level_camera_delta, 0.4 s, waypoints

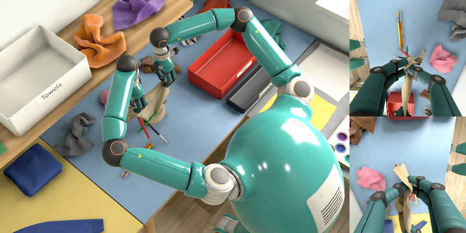R -89 1370 1120, 2 100 -2, 75 -3 -66, 0, tips 0 -5 143, 12 6 145, -12 6 145. L -198 1369 1000, 2 100 0, -76 2 65, 0, tips 0 5 143, 12 -8 145, -12 -8 145. Base. Camera 1614, -3 82 57, 100 4 0

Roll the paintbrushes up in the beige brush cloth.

R504500500t500509495i500491496m500491496 L504500500500500500501t500490496i500509496m500510496 B500500500
